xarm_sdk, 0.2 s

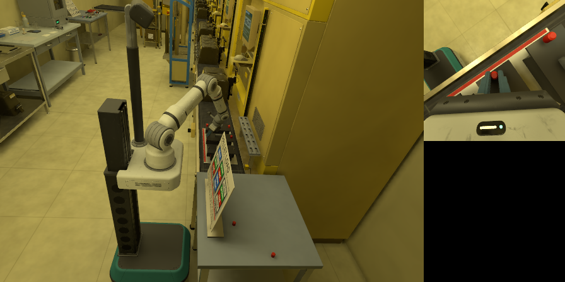R 339 537 61, -37 20 -91, 48 88 0, 16. Base. Camera 209 -997 1048, 9 82 -56, 99 -3 10
arm.set_servo_cartesian([339.1, 536.8, 60.8, -180.0, -24.6, 151.4])
arm.set_gripper_position(127)
base.move(0.0, 0.0, 0.0)

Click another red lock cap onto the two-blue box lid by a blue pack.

arm.set_servo_cartesian([339.2, 536.9, 60.6, -180.0, -24.6, 151.4])
arm.set_gripper_position(297)
base.move(0.2, 0.0, 0.0)
